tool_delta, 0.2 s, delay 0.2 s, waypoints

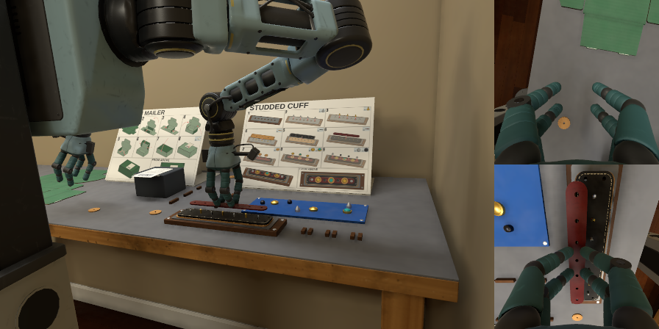R -65 240 764, 0 100 0, -40 0 -92, 8, tips 19 -12 131, 19 13 131, -19 13 131, -19 -12 131. L -528 201 954, -34 94 8, 24 0 97, 43, tips 19 30 131, 19 -30 131, -19 -30 131, -19 30 131. Base. Camera 293, -1 20 98, 100 6 0

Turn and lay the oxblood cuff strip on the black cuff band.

R500518501500500500492t500509496i500486494m500486494r500513494 L500500500500499500501t500501500i500500500m500500500r500501500
